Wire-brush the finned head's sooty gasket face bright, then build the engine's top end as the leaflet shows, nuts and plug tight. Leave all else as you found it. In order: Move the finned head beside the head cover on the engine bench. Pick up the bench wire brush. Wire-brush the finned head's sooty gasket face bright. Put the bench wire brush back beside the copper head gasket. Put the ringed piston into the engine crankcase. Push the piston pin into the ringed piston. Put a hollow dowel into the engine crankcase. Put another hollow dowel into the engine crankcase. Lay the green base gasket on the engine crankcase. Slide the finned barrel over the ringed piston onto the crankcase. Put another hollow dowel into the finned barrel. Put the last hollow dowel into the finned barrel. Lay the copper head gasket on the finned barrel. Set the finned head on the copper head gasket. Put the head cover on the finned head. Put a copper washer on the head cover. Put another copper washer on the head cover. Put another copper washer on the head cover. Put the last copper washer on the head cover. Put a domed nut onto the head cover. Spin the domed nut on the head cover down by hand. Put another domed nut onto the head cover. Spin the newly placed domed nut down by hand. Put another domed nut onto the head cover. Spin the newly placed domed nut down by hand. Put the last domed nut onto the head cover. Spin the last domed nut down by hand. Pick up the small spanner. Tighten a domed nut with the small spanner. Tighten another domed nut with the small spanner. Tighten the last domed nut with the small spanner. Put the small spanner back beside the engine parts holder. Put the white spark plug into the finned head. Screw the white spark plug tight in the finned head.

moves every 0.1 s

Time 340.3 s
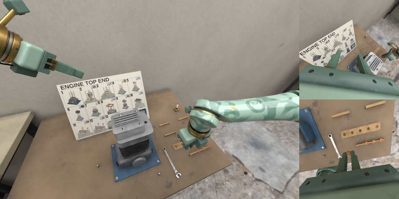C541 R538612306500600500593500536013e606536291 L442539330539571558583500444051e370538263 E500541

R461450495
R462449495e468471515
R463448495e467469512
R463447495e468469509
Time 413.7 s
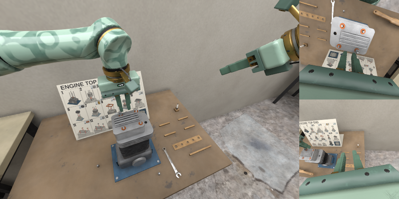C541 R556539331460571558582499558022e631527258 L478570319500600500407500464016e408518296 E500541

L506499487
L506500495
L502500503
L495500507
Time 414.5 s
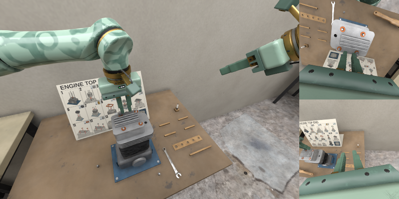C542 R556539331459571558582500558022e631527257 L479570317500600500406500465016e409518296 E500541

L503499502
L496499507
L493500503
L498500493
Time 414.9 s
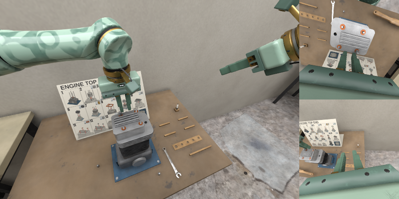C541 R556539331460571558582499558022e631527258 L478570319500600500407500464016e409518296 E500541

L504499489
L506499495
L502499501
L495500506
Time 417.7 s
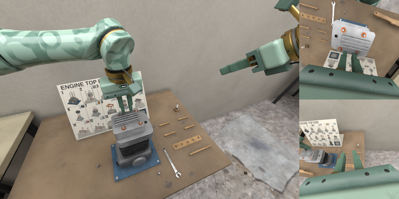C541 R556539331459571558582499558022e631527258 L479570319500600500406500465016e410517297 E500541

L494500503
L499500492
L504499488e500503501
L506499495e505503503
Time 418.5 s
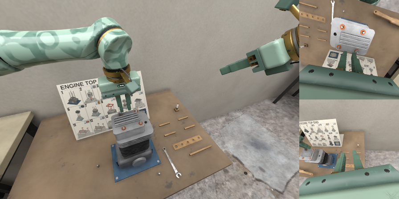C541 R556539331460571558582499558022e631527258 L478570319500600500406500465016e409518296 E500541

L504500489
L506500495
L503499502
L496499507
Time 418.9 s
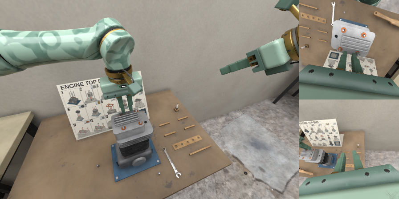C541 R556538331459571558582499558022e631527258 L479570318500600500406500465016e410518297 E500541

L492500506
hold
L498499500
hold
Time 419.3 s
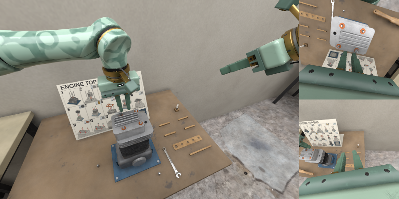C541 R556539331459571558582499558022e631527258 L477570320500600500406500465016e408518296 E500541

hold
L503500492
L506500486
L506500493
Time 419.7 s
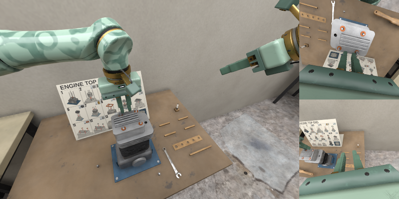C542 R556539331459571558582500558022e631527257 L479570317500600501406500465015e409517296 E500541

L504500500
L497499506
L493500505
L497500496
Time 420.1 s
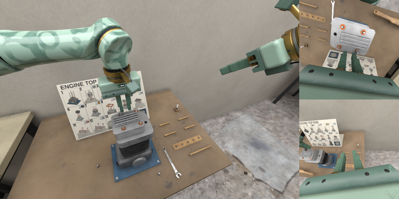C541 R556539331460571558582499558022e631527258 L478570319500600500406500465016e409518296 E500541

L503499488
L506499493
L504499500
L497499507
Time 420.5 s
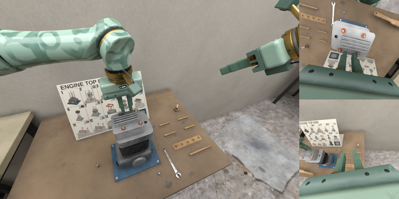C541 R556538331459571558582499558022e631527258 L479570318500600500406500465016e409518297 E500541

L493500506
L496500496
L503499488
L506499493
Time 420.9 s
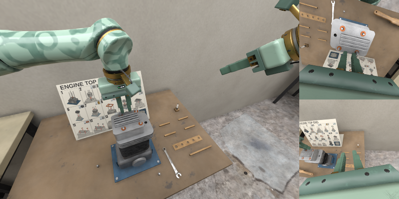C542 R556539331459571558582500558022e631527257 L479570317500600500406500465015e409517296 E500541

L504499500
L497499506
L493500506
L497500496
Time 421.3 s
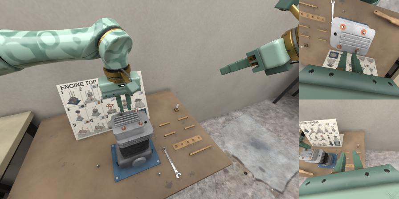C541 R556539331460571558582499558022e631527258 L478570319500600500407500465016e409517296 E500541

L503499488
L506499493
L504499500
L497499506
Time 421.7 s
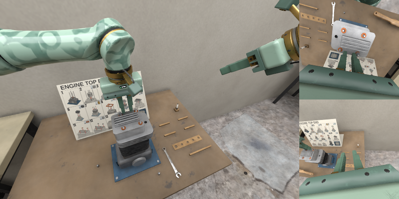C541 R556538331459571558582499558022e631527258 L479570319500600500406500465016e410517297 E500541

L493500506
L496500496
L502499488
L506499493
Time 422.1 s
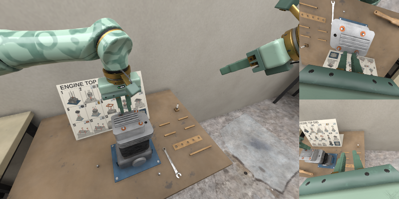C542 R556539331460571558582499558022e631527257 L478570318500600501406501465015e409517296 E500541

L505499500
L497499507
L492500506
L496500496
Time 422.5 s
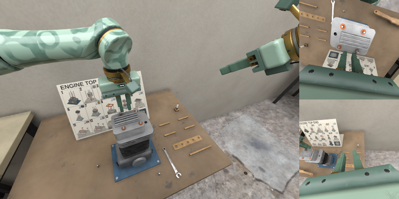C541 R556539331460571558582499558022e631527258 L478570319500600500406500465016e409517296 E500541

L503500488
L506499492
L504499499
L497499506
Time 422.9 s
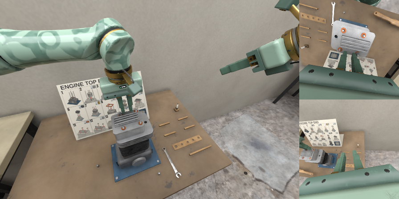C541 R556538331459571558582499558022e631527258 L479570319500600500406500465016e409517297 E500541

L493500506
L497500496
L503500488
L506500493
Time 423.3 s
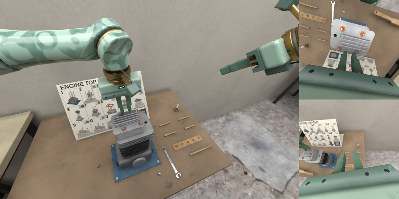C542 R556539331459571558582500558022e631527257 L479570317500600500406500465015e409517296 E500541

L504500500
L497499507
L493500506
L496500496e495504499
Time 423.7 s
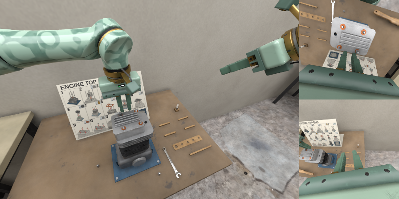C541 R556539331460571558582499558022e631527258 L478570319500600500406500465016e409517296 E500541

L503499488
L506499493
L504499499
L497499506
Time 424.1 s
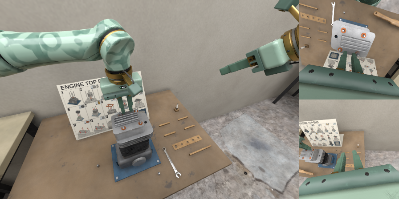C541 R556539331459571558582499558022e631527258 L479570318500600500406500465016e409518297 E500541

L493500506
L497500496
L503499488
L506499493
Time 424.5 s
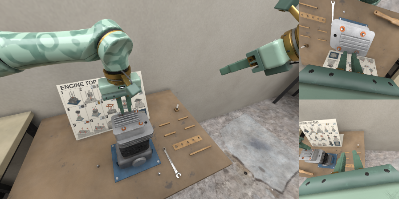C542 R556539331460571558582499558022e631527257 L478571318500600501406501465015e409518296 E500541

L504499500
L497499507
L493500506
L496500496
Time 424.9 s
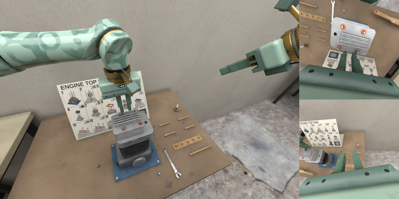C541 R556539331460571558582499558022e631527258 L478571319500600500406500465016e409518296 E500541

L503499488
L506499493
L506499499
L500499502
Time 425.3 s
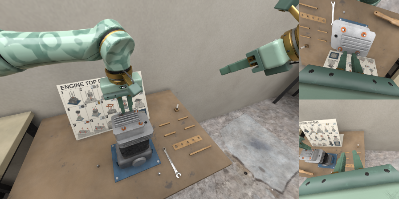C541 R556539331459571558582499558022e631527258 L479570319500600500406500465016e409518297 E500541

L494500504
L496500497
L502500489
L506499493
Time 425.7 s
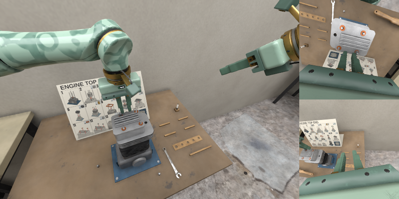C542 R556539331460571558582500558022e632527257 L478571318500600501406501465015e409518296 E500541

L505499498
L499499504
L493500506
L493500505
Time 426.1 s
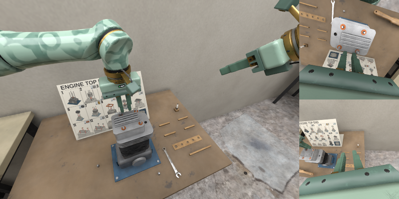C541 R556539331460571558582499558022e631527258 L478571320500600500406500465016e409518296 E500541

L497499501
hold
hold
L503500492
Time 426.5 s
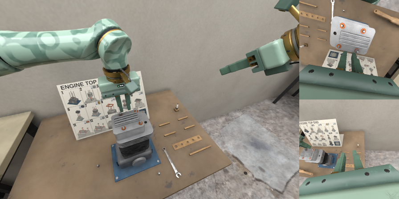C541 R556539331459571558582499558022e631527258 L477571320500600500406500465016e408518296 E500541

L505500487
L506499493
L505499499
L499499504
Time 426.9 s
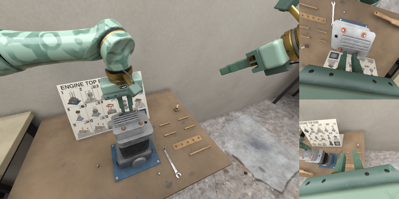C541 R556539331459571558582499558022e631527258 L479570319500600500406500465016e410518297 E500541

L493500505
L496501497
L502500488
L506499493
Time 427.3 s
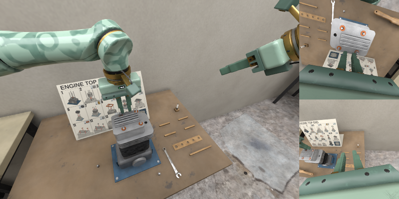C542 R556539331460571558582500558022e632527257 L478571318500600501406501465015e409518296 E500541

L505499499
L499499504
L493500505
L496500497
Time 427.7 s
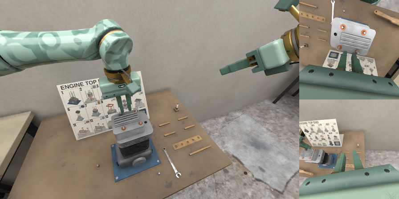C541 R556539331460571558582499558022e631527258 L478571319500600500406500465016e409518296 E500541

L502499488
L506499493
L505499499
L499499504
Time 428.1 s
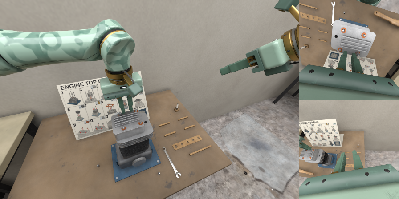C541 R556539331459571558582499558022e631527258 L479571319500600500406500465016e410518297 E500541

L493500505
L496500497
L502500488
L506499493
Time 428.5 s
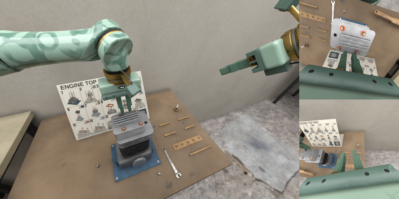C542 R556539331460571558582500558022e631527257 L478571318500600501406501465015e409517296 E500541

L505499499
L499499504
L493500505
L495500497
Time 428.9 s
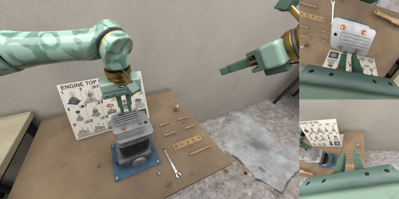C541 R556539331460571558582499558022e631527258 L478571319500600500406500465016e409518296 E500541

L502500488
L506499493
L505499499
L499499504
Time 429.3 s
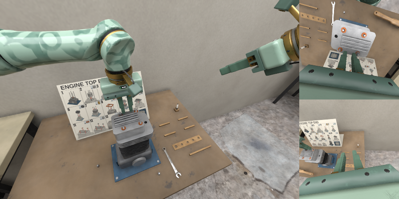C541 R556539331459571558582499558022e631527258 L479571319500600500406500465016e410517297 E500541

L493500505
L496500497e495504499
L502500488
L506499493
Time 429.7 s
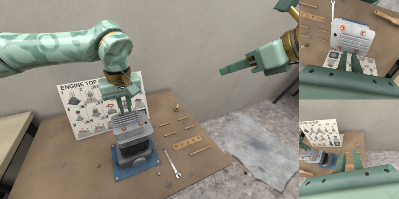C542 R556539331460571558582500558022e632527257 L478571318500600501406501465015e409519296 E500541

L505500499
L499499504
L493500505
L496500497
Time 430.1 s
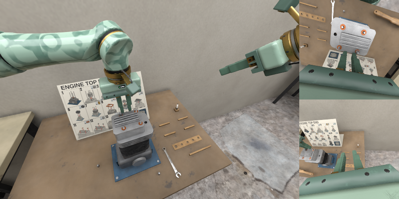C541 R556539331460571558582499558022e631527258 L478571320500600500406500465016e409519297 E500541

L503499488
L506499493
L506499498
L499499503
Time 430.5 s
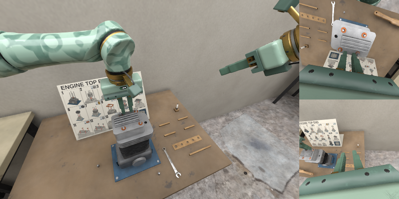C541 R556539331459571558582499558022e631527258 L479571319500600500406500465016e409519297 E500541

L493500505
L496500497
L503499489
L506499493
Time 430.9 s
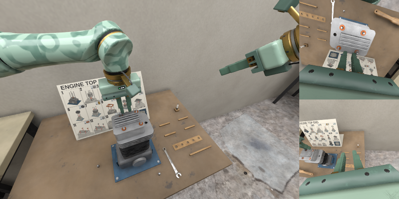C542 R556539331460571558582499558022e632527257 L478571318500600501406501465015e409518296 E500541

L506499498
L499499504
L493500505
L496500497
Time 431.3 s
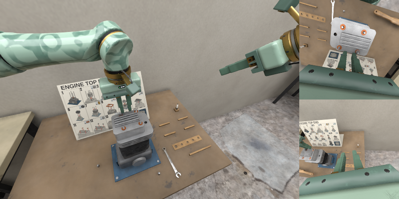C541 R556539331460571558582499558022e632527258 L478571319500600500406500465016e409518296 E500541

L503499488
L506499493
L504499499
L498499505
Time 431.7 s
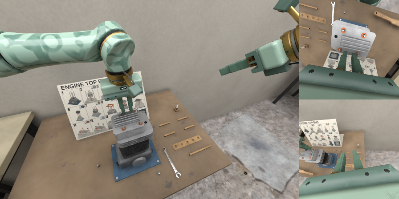C541 R556539331459571558582499558022e631527258 L479571318500600500406500465016e409518297 E500541

L493499505
L496500497
L503500488
L506499493
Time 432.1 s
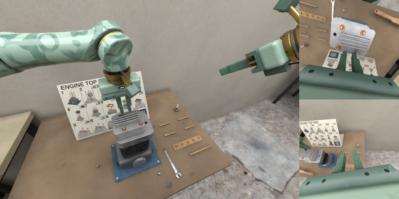C542 R556539331460571558582499558022e632527257 L478571318500600501406501465015e409518296 E500541

L507500498
L500499503
L492500506
hold
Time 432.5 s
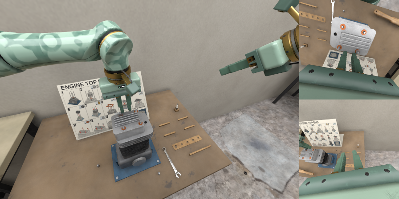C541 R556539331460571558582499558022e631527258 L477571320500600500406500465016e409518296 E500541

L497499501
hold
hold
L499492501
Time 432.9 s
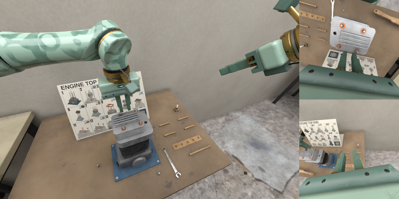C541 R556539331459571558582499558022e631527258 L477571320500600500406500465016e408518296 E500541

L498483502500498500500
L494473503502490498500
L489468503504480495500
L484469503505471492500
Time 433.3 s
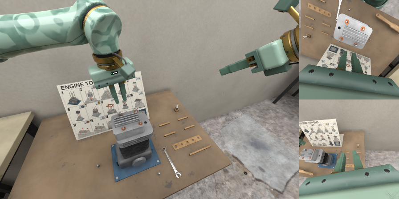C541 R556539331459571558582499558022e631527258 L474560322505600504415506447016e405514294 E500541

L481473504506466490500
L480477505506465489500e472508486
L480479505505465488500
L480480505504465487500
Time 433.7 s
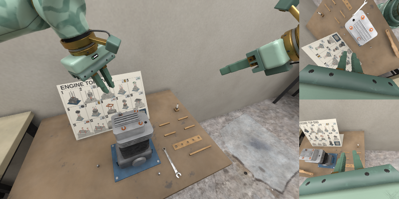C541 R556539331459571558582500558022e631527258 L467551323515598516449521417016e394516287 E500541

L480479505504466486500
L481479505504467484500
L481479506504467483500
L480479506503467482500
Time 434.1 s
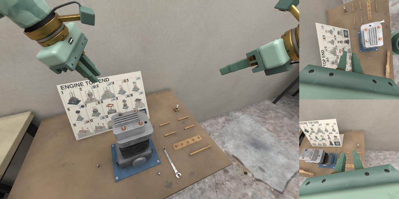C541 R556539331459571558582499558022e631527258 L457541326526591533507533406016e384519280 E500541

L480479505502468481500
L480479505500469479500
L481479505500470478500
L481479505499471477500
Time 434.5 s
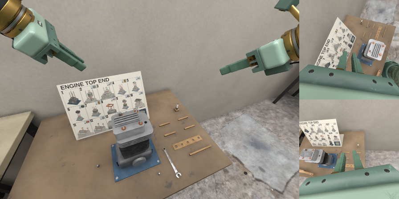C541 R556539331459571558582499558022e631527258 L449532329534581548556523420016e377524272 E500541

L481479505499473476500
L483482504499478479500
L487486503498484484500
L493491502499490490500
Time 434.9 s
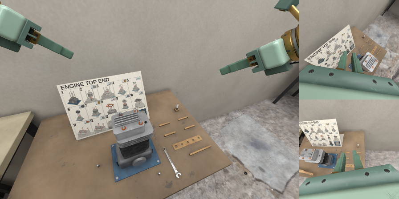C541 R556539331459571558582499558022e631527258 L443525330540572557580502440016e372527266 E500541

L497495501499494495500
L499498500500498498500
hold
hold
